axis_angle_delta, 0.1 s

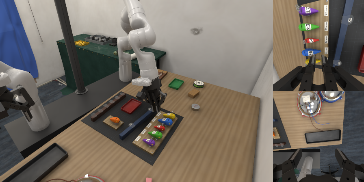R 419 -443 272, 0 0 -100, 0 -100 0, 85. L 549 40 103, 28 0 -96, -96 -6 -28, 16. Camera 859 -437 576, -55 61 -56, 75 66 -1

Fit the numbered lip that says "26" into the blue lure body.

right position: 0.0 0.0 0.0; rotation: -0.50 -0.86 -0.09 0.1
left position: -2.4 -2.3 -0.4; rotation: 0.06 -0.99 -0.14 7.0
